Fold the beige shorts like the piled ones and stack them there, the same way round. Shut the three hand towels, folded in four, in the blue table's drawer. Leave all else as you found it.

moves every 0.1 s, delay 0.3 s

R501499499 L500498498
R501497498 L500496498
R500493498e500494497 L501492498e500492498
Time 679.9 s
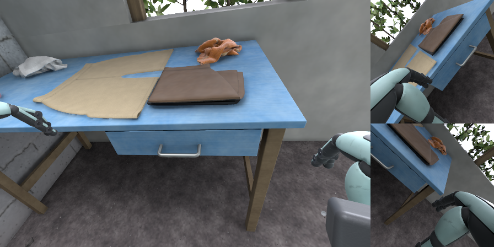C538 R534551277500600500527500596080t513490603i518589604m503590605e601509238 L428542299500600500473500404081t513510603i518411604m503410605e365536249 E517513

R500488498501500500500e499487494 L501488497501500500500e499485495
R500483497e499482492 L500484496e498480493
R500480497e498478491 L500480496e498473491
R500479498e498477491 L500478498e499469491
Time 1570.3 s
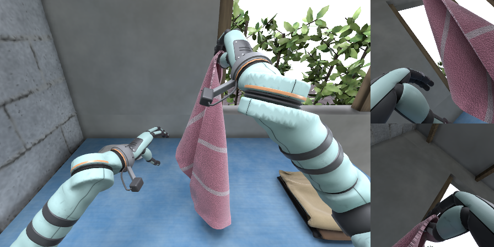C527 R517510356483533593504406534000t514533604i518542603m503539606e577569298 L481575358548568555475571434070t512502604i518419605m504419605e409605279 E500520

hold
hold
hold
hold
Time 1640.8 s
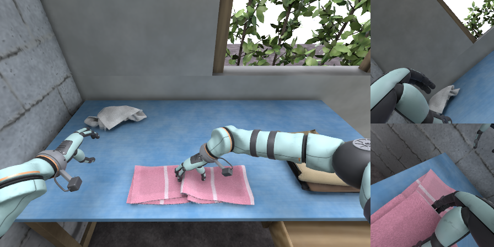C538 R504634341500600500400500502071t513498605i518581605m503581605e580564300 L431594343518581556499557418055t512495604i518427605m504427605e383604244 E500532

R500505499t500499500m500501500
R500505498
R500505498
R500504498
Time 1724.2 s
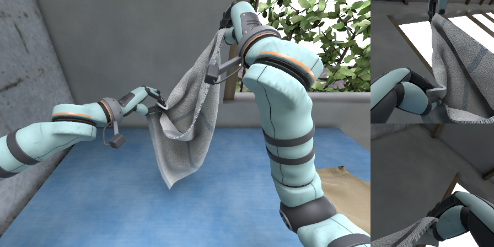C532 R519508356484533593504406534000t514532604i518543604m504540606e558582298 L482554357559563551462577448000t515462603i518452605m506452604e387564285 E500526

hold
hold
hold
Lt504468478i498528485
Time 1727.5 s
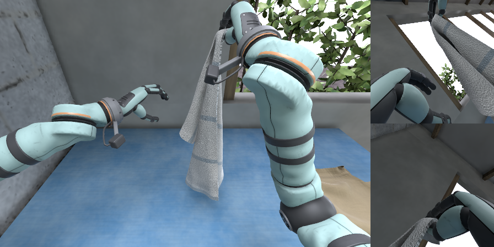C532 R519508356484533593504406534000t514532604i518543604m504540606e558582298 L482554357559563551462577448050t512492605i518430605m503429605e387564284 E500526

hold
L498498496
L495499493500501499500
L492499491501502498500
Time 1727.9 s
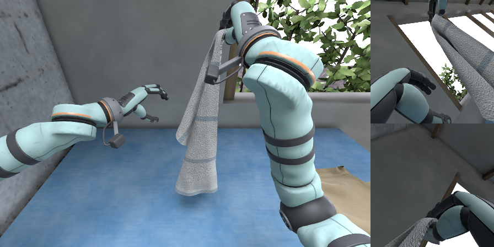C532 R519508356484533593504406534000t514532604i518543604m504540606e558582298 L482554357559563551462577448050t512492605i518429605m503429605e387564284 E500526

L490499489502502497500
L490499487501502497500
L489499487501503497500
L489499487502503497500
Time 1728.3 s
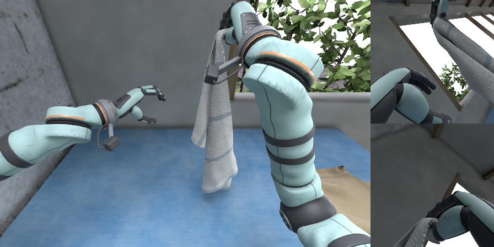C532 R519508356484533593504406534000t514532604i518543604m504540606e558582298 L479554354561561550463578450050t512492605i518429605m503429605e383564281 E500526

L490499488501502497500
L493499491501502498500
L495499494501501498500
L498499496
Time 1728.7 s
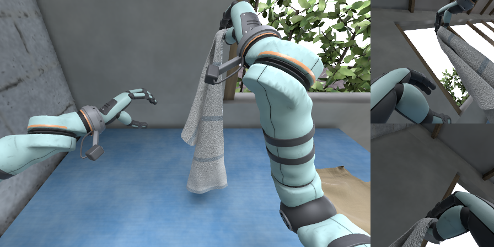C532 R519508356484533593504406534000t514532604i518543604m504540606e558582298 L473554349566557549465581453050t512492605i518429605m503429605e378565274 E500526

hold
hold
hold
hold
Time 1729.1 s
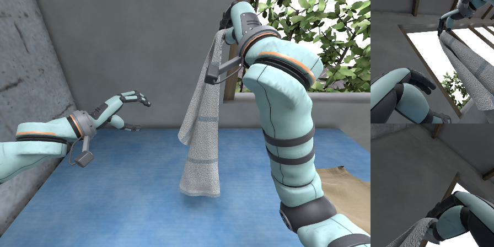C532 R519508356484533593504406534000t514532604i518543604m504540606e558582298 L471554347568555549466582454050t512492605i518429605m503429605e377565272 E500526

hold
hold
hold
hold
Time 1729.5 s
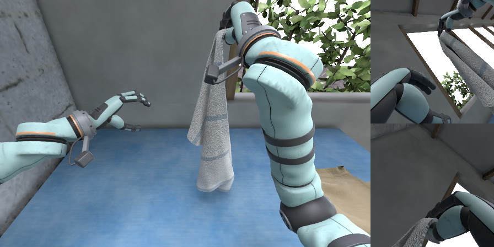C532 R519508356484533593504406534000t514532604i518543604m504540606e558582298 L471554347568555549466582454050t512492605i518429605m503429605e376565272 E500526

hold
hold
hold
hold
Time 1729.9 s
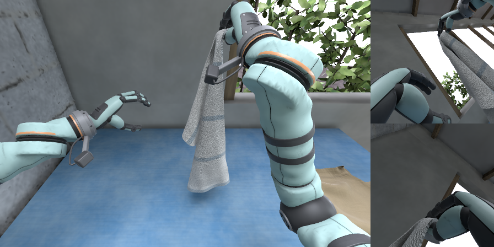C532 R519508356484533593504406534000t514532604i518543604m504540606e558582298 L471554347568555549466582454050t512492605i518429605m503429605e376565272 E500526

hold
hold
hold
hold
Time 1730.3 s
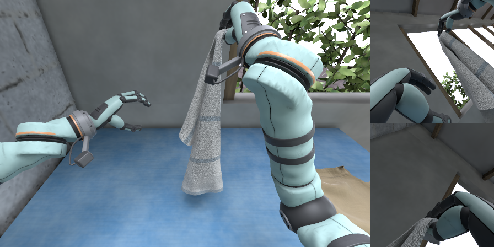C532 R519508356484533593504406534000t514532604i518543604m504540606e558582298 L471554347568555549466582454050t512492605i518429605m503429605e376565272 E500526

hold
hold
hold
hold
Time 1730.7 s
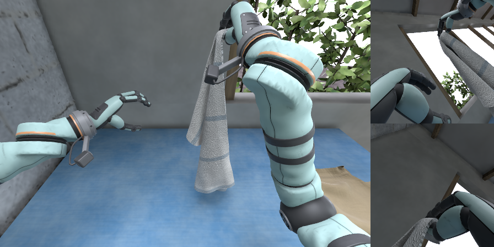C532 R519508356484533593504406534000t514532604i518543604m504540606e558582298 L471554347568555549466582454050t512492605i518429605m503429605e376565272 E500526

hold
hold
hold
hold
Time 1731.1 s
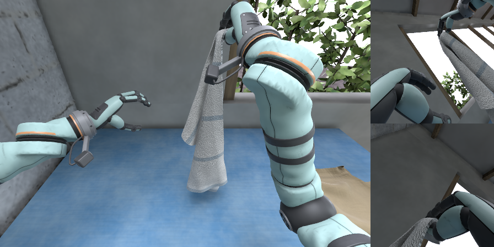C532 R519508356484533593504406534000t514532604i518543604m504540606e558582298 L471554347568555549466582454050t512492605i518429605m503429605e376565272 E500526

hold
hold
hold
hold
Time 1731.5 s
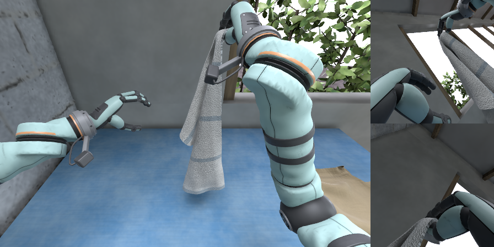C532 R519508356484533593504406534000t514532604i518543604m504540606e558582298 L471554347568555549466582454050t512492605i518429605m503429605e376565272 E500526

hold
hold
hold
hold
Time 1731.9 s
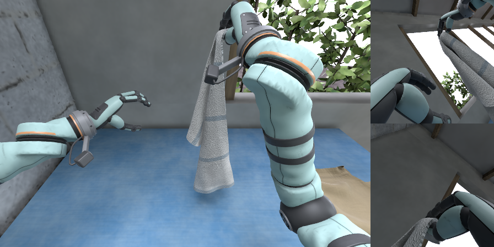C532 R519508356484533593504406534000t514532604i518543604m504540606e558582298 L471554347568555549466582454050t512492605i518429605m503429605e376565272 E500526

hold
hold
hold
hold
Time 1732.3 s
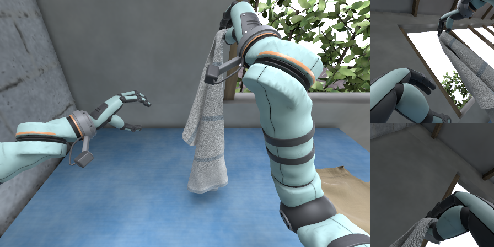C532 R519508356484533593504406534000t514532604i518543604m504540606e558582298 L471554347568555549466582454050t512492605i518429605m503429605e376565272 E500526

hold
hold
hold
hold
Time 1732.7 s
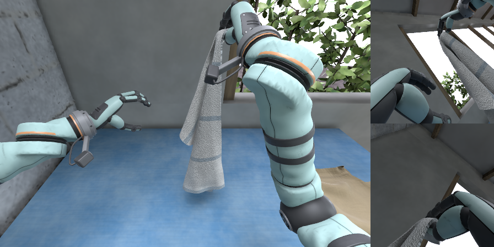C532 R519508356484533593504406534000t514532604i518543604m504540606e558582298 L471554347568555549466582454050t512492605i518429605m503429605e376565272 E500526

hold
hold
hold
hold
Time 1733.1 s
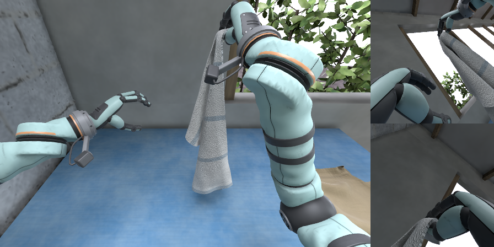C532 R519508356484533593504406534000t514532604i518543604m504540606e558582298 L471554347568555549466582454050t512492605i518429605m503429605e376565272 E500526

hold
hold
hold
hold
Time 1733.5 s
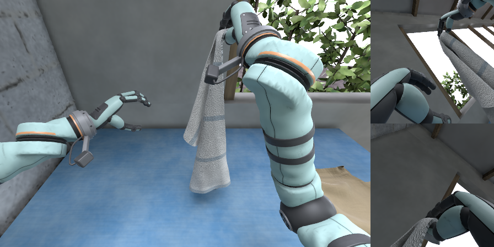C532 R519508356484533593504406534000t514532604i518543604m504540606e558582298 L471554347568555549466582454050t512492605i518429605m503429605e376565272 E500526

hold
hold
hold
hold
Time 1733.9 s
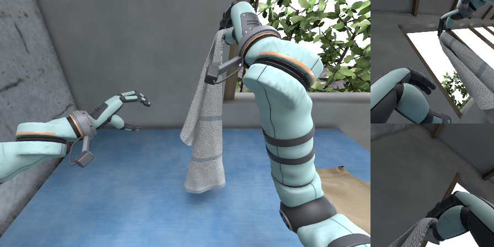C532 R519508356484533593504406534000t514532604i518543604m504540606e558582298 L471554347568555549466582454050t512492605i518429605m503429605e376565272 E500526

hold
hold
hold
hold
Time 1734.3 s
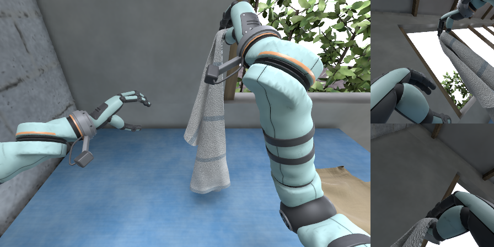C532 R519508356484533593504406534000t514532604i518543604m504540606e558582298 L471554347568555549466582454050t512492605i518429605m503429605e376565272 E500526

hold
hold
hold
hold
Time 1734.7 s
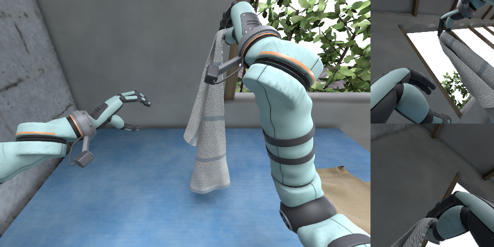C532 R519508356484533593504406534000t514532604i518543604m504540606e558582298 L471554347568555549466582454050t512492605i518429605m503429605e376565272 E500526

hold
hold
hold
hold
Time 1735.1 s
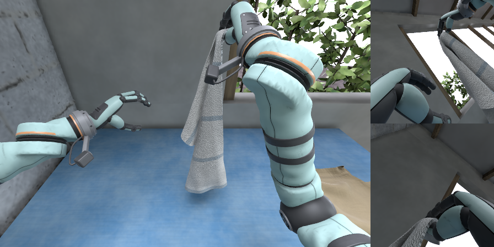C532 R519508356484533593504406534000t514532604i518543604m504540606e558582298 L471554347568555549466582454050t512492605i518429605m503429605e376565272 E500526

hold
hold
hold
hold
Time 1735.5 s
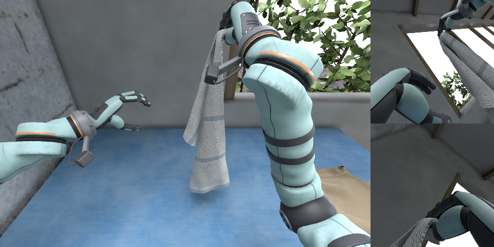C532 R519508356484533593504406534000t514532604i518543604m504540606e558582298 L471554347568555549466582454050t512492605i518429605m503429605e376565272 E500526

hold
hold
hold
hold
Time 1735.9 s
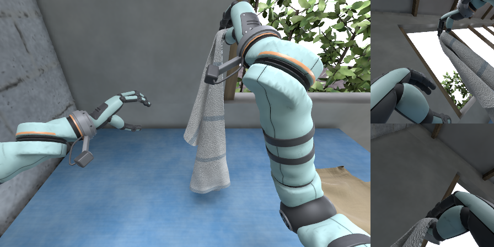C532 R519508356484533593504406534000t514532604i518543604m504540606e558582298 L471554347568555549466582454050t512492605i518429605m503429605e376565272 E500526

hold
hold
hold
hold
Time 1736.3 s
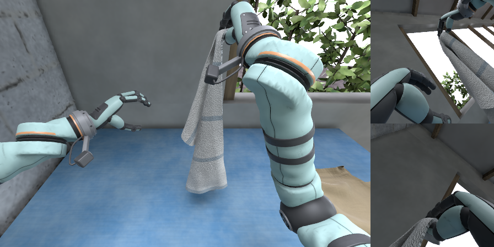C532 R519508356484533593504406534000t514532604i518543604m504540606e558582298 L471554347568555549466582454050t512492605i518429605m503429605e376565272 E500526

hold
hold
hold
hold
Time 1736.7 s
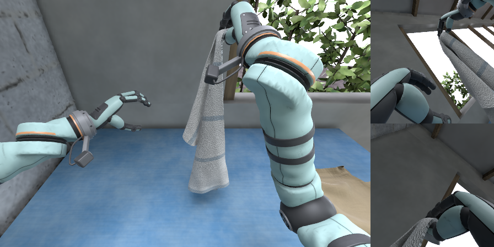C532 R519508356484533593504406534000t514532604i518543604m504540606e558582298 L471554347568555549466582454050t512492605i518429605m503429605e376565272 E500526

B499499500
B495490500
B489477499
B485468498
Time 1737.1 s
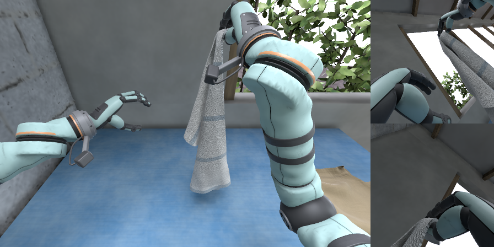C532 R519508356484533593504406534000t514532604i518543604m504540606e558582298 L471555347568555549466582454050t512492605i518429605m503429605e377565272 E500526

B485468498
B489478499
hold
hold
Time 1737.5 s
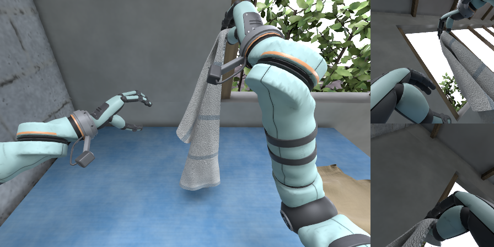C532 R521508355484533593504406534000t514532604i518543604m504540606e561582297 L472554346568555549466582454050t512492605i518429605m503429605e379566272 E500526

hold
L498499500
hold
hold
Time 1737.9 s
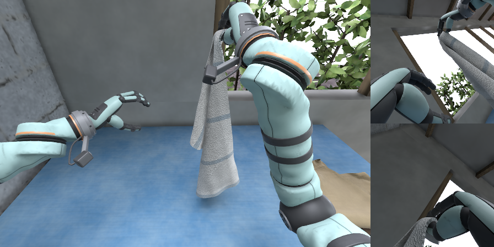C532 R518508357484533593503406534000t514532604i518543604m504540606e557581298 L471555347568555549467582453050t512492605i518429605m503429605e376565272 E500526

hold
hold
hold
hold
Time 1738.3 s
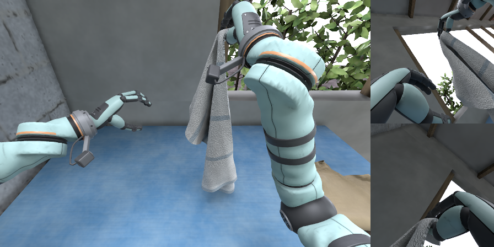C532 R520508356484533593504406534000t514532604i518543604m504540606e557582298 L471554347567555549466582454050t512492605i518429605m503429605e376565273 E500526

hold
hold
R502498497500500498500 L502501498499499499500
R501498498499501495500 L501504498497499498500
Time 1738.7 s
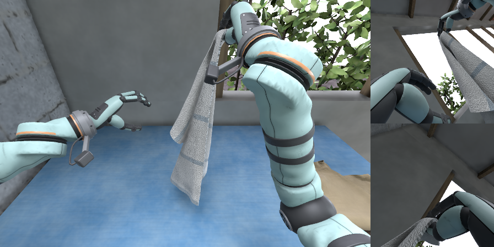C532 R519508356484533593503406534000t514532604i518543604m504540606e558582298 L471555347568555549466582454050t512492605i518429605m503429605e377565272 E500526

R500497498499501493500 L500507498496499496500
R499497498499501491500 L500509498495498495500
R500497498499501491500 L501510498495497495500
R501497498498501491500 L501510498494497495500
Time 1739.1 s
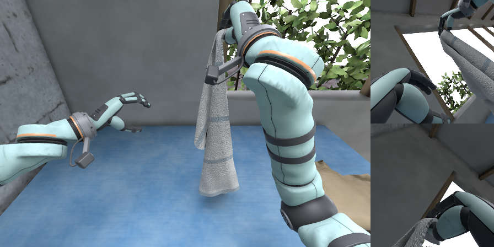C532 R519508356487535593499406535000t514532604i518543604m504540606e558580299 L471556347568555548469581451050t512492605i518429605m503429605e377569272 E500526

R501497497498501490500 L501510497494497495500
R500496497499501490500 L501510497494498495500
R500497498499501490500 L501510497495498495500
R500497498498501490500 L501510497495497495500
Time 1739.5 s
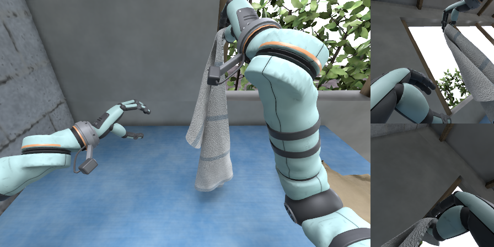C532 R519508355493538592486408537000t514532604i518543604m504540606e560576300 L471561346571554546477579442050t512492605i518429605m503429605e379578270 E500526

R500497498498501490500 L501510497494497495500
R500497497499501491500 L500511496494497495500
R500497497499501491500 L500510496494497494500
R500497497499501490500 L501510496494498494500
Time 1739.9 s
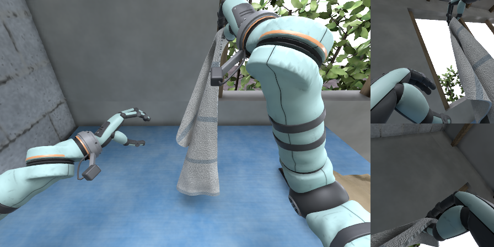C532 R519507355501541591473412540000t514532604i518543604m504540606e562572301 L471566345573552544486575435050t512492605i518429605m503429605e381586268 E500526

R500497498498501490500 L501510496495498495500
R500497498498501490500m502485490 L501510496495497495500
R500497498499501491500 L500511497494497495500
R500497498499501491500 L500511496494498495500
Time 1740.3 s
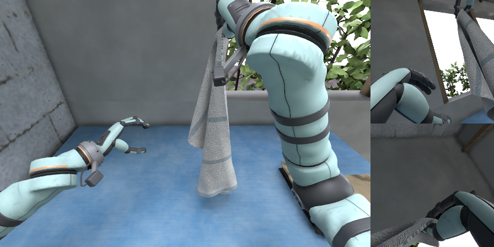C532 R519507355508542591462417541000t514532604i518543604m504540606e562569302 L471571344576550542494570428050t512492605i518429605m503429605e383592266 E500526

R500497497498501490500m502485490 L501510496494498495500
R500497497498501490500e504490501 L501511496494497495500
R500498498499501490500 L501511496495497495500
R500497498499501491500 L501510495494498495500
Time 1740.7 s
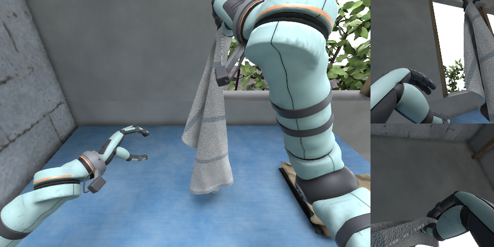C532 R519506354517542589450426545000t514532604i518543604m503539606e563564303 L471577343578547540503562422050t512492605i518429605m503429605e387601261 E500526

R500497498498501491500 L501510495494498495500
R500498497498501490500 L501510496494497495500
R500498497499502490500 L501511496494497495500
R500497498499502490500 L501511495495498495500
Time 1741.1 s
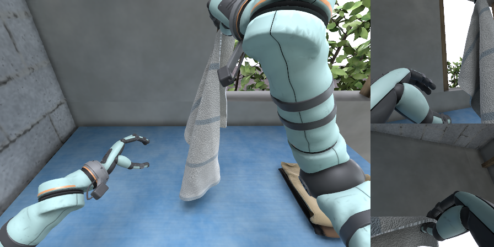C532 R518506354525541588440435547000t515532604i518543604m503539606e563561303 L471582342581545539511554416050t512492605i518429605m503429605e390607257 E500526

R500497498499501490500 L502511494495498495500
R500497497499501491500 L502511494494497495500
R500498497498501491500 L502511495494497495500
R500498498498501490500 L502511495494498495500
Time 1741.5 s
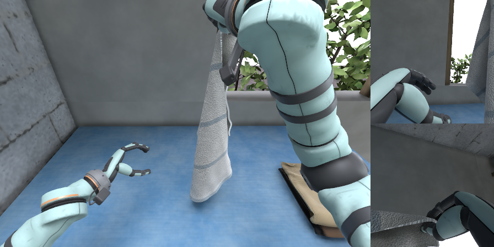C532 R518505354533538586432446550000t515532604i518543604m503539605e563557304 L471588340582541538518545413050t512492605i518429605m503429605e395613253 E500526

R500497498499501490500 L503511494494498495500
R500498498499501490500 L503511493494497495500
R500498498498501490500 L503510493494497495500
R500497497498501491500 L503511493494498495500
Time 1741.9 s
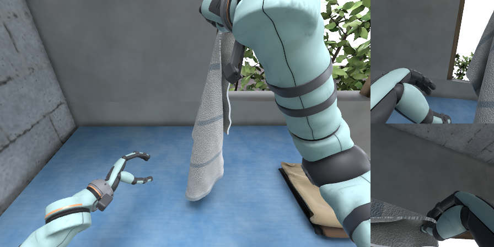C532 R518505354540535585426458553000t515532604i518543604m503539605e563554304 L472594338584539538524535410050t512492605i518429605m503429605e399618248 E500526

R500497497499501491500 L503511493495498495500
R499498498499501490500 L503511493495497495500
R500498498499501490500 L504511493494497494500
R500498497498501491500 L504511493494498495500
